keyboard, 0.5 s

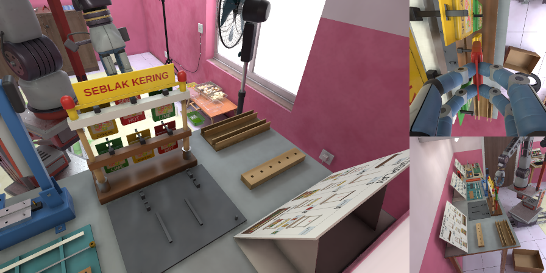R -214 280 547, 18 98 -12, -50 20 84, 0, tips 18 -7 146, 18 6 146, -18 7 146, -18 -7 147. Base. Camera 572, 1 64 77, 100 -1 0

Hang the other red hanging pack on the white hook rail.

> d6 s9 k1 e1 l1
